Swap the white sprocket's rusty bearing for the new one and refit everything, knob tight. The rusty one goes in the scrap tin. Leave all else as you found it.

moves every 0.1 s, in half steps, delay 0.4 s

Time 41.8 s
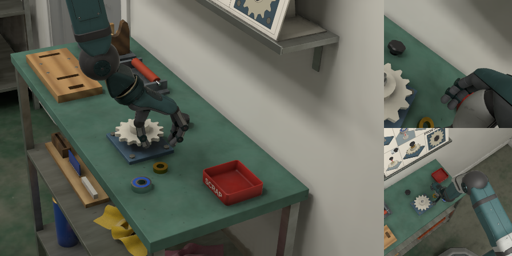C531 R481672538503600501596497527042t515518624i524575625m507575625e428536519

R480554535502492501500
R492558514
R498544503
R499524502
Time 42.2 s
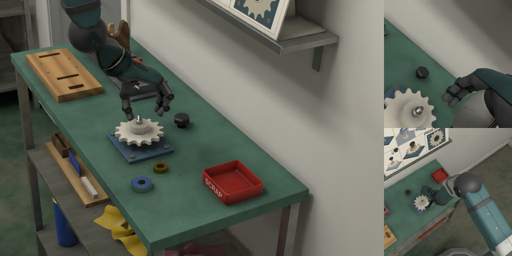C531 R471668557503600501591497542049t515514624i524579625m507579625e423533532

hold
hold
Rt500507500i500494500m500495500
Rt500512500i500488500m500489500
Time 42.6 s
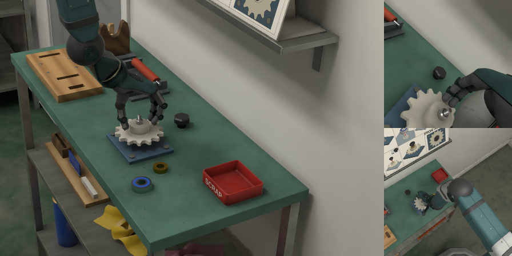C531 R469678560502600501590498544049t515514624i524579625m507579625e423541533

Rt500504500i500495500m500495500
Rt501509498i499498499m500498499
R500500500500500500500t502522494i499493498m499494497
Rt503532490i498486497m499487496
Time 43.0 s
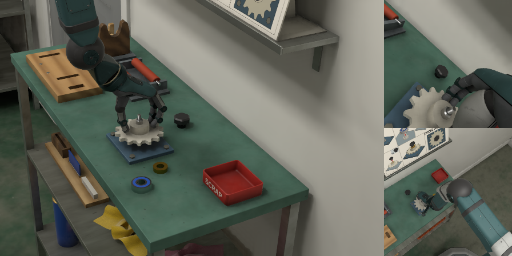C531 R469679560502600501590497544044t515517624i524576625m507577625e423542533

Rm499487496
Rt503530490i498483496m500485495
hold
Rt503531490
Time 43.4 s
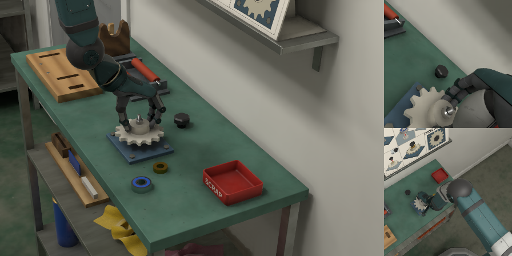C531 R469679560502600501590497544036t515522624i524574625m506574624e423542533

hold
R501496498
R501480498
R501462498
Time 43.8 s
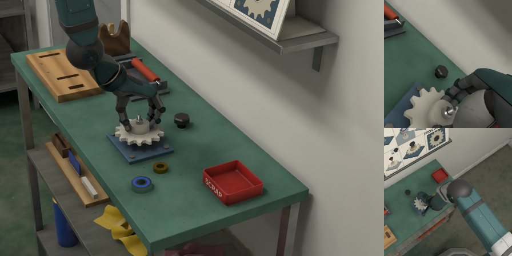C531 R469679560502600501590497544035t515522624i524573625m507573624e423542533

R500448500
R500446500
R502452501
R501460498
R498476499
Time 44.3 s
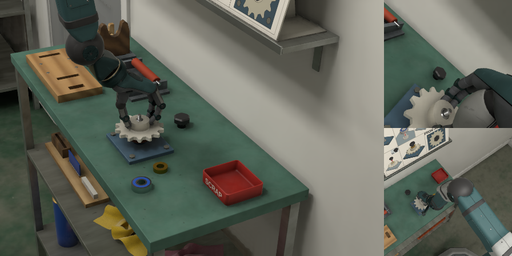C531 R469674560503600501590497544035t515522624i524573625m507573624e423536533

hold
hold
hold
R482500526500494500500
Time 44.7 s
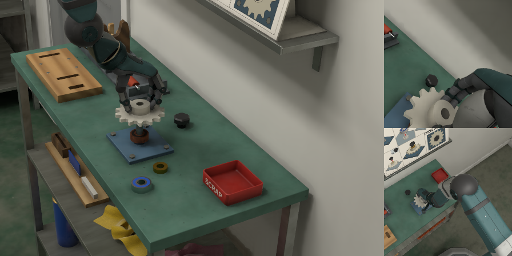C531 R469665560503600501590497544035t515522624i524573625m507573624e421528532

R461500556500486500500
R446498582500480500500
R440500593500478500500
R435504596500476500500
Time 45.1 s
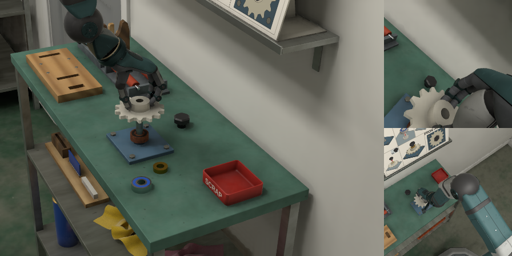C531 R469664560502600501590497544035t515522624i524573625m507573624e421528532

R435512592500476500500
R447540578500480500500
R460572557500486500500
R477588533
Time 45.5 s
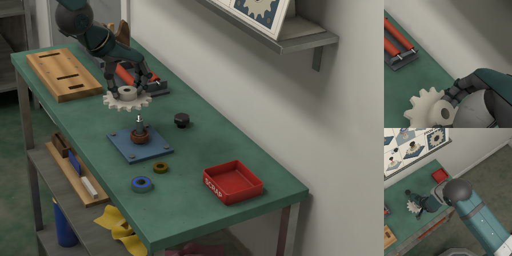C531 R458665576502600501583497556035t515522624i524573625m507573624e414528544

R490584513
R498562503
R500542500
R500520500501500498500
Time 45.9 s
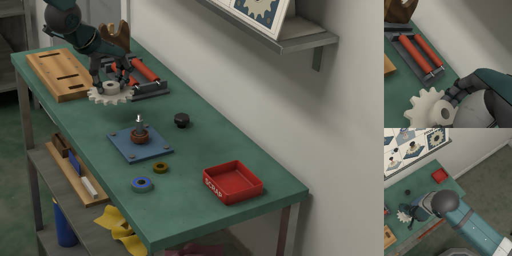C531 R449675590502600501575498566035t515522624i524573625m507573624e411540552

hold
hold
hold
Rt501516496i499492498m500493498
